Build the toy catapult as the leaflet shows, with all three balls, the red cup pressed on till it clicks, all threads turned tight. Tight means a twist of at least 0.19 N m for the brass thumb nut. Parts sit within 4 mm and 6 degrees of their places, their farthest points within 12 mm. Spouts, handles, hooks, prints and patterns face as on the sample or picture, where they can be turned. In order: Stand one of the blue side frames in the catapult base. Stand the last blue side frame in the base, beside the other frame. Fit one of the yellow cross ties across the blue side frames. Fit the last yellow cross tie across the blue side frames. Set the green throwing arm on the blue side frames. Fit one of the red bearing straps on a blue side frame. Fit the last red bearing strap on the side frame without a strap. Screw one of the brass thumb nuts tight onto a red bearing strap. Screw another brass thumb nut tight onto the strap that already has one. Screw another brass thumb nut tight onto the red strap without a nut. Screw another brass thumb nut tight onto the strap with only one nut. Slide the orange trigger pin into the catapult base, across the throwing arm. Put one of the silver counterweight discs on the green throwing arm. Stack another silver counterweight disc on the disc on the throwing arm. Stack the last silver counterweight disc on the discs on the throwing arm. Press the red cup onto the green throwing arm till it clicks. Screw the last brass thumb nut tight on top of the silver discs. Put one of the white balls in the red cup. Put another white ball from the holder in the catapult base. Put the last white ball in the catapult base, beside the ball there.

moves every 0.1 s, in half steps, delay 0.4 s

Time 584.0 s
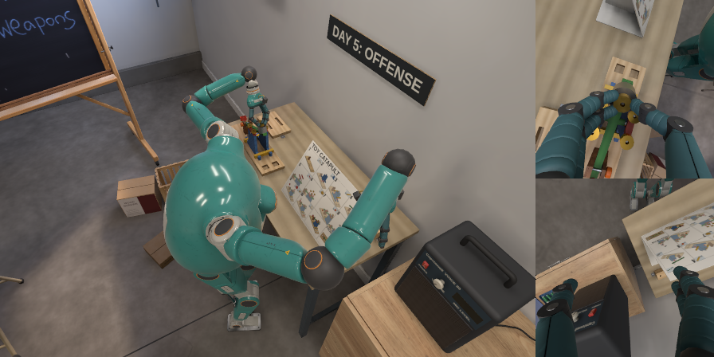C548 R578691380500600500491500600126t500425646i512574647m488574647e532663329 L494744557521591464423493437014t500515644i512484646m488484646e415719558

hold
L500498500500508498500
L500498500503514494500
L500498500503516492500
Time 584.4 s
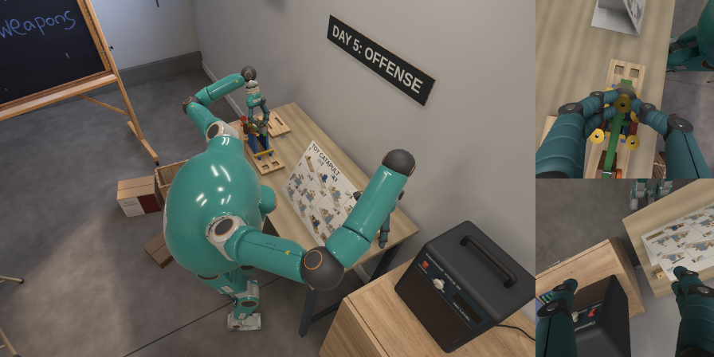C548 R578691380500600500491500600126t500425646i512574647m488574647e532663329 L494744557522591464417497444014t500515644i512484646m488484646e415721558

L500500500503518492500
L500500500503518494500e500502500
L502498500503516494500
L502498500502510496500
